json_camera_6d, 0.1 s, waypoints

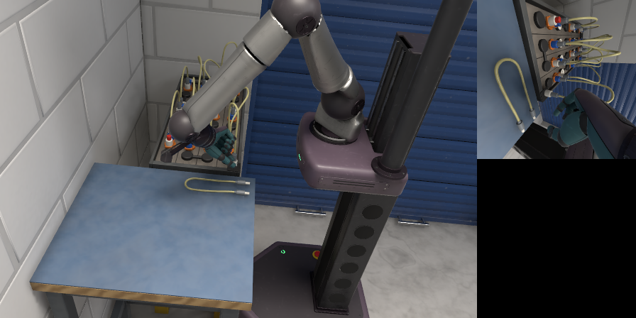R -20 6 1124, 64 62 45, -14 -48 86, 11, tips 15 28 124, 15 65 125, 6 43 74, -10 40 66, -22 39 59. Base. Camera 792, 9 -79 -61
{"arm": {"position": [-0.020, 0.006, 1.124], "rotation": [-0.756, 0.616, 0.224, -0.139, -0.485, 0.864], "gripper": 0.011, "thumb": [0.015, 0.028, 0.124], "index": [0.015, 0.065, 0.125], "middle": [0.006, 0.043, 0.074], "ring": [-0.010, 0.040, 0.066], "little": [-0.022, 0.039, 0.059]}, "base": [0.000, 0.000, 0.000]}

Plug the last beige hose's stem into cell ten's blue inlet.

{"arm": {"position": [-0.003, 0.061, 1.133], "rotation": [-0.739, 0.579, 0.343, -0.040, -0.547, 0.836], "gripper": 0.011, "thumb": [0.015, 0.028, 0.124], "index": [0.015, 0.066, 0.125], "middle": [0.006, 0.043, 0.073], "ring": [-0.010, 0.041, 0.066], "little": [-0.021, 0.039, 0.059]}, "base": [0.000, 0.000, 0.000]}
